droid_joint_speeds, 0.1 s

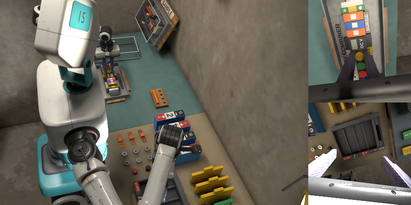R joints 101 80 -69 130 -66 113 -100, 289 -330 267, 0 0 -100, -42 -91 0, 128. L joints 68 110 -85 127 86 -73 -72, 249 469 69, 0 0 -100, -100 0 0, 24. Torso joints 308. Base. Camera 71 -748 1187, 24 62 -75, 95 -30 6

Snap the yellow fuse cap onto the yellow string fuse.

[0.00, -0.05, 0.00, -0.02, 0.00, 0.01, 0.04, 0.00, -0.07, -0.09, -0.11, -0.08, -0.08, 0.14, 0.02, 0.88, -0.001, 0.000, 0.000, 0.00]
